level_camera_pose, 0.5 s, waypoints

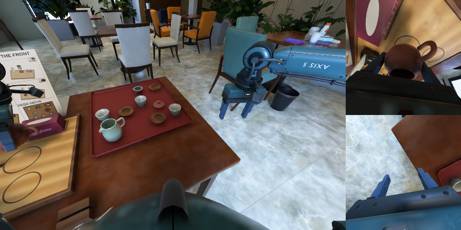R 223 322 346, 0 100 -1, -100 0 -7, 74. L -499 315 241, -26 94 -23, 70 1 -72, 88. Base. Head 0 43. Camera 1178, 0 68 73, 100 0 0
R556580337500600499400500493074 L375579310474594477570501428088 B500500500 E500500

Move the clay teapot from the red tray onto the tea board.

L373584305478594473580501440080 E499499
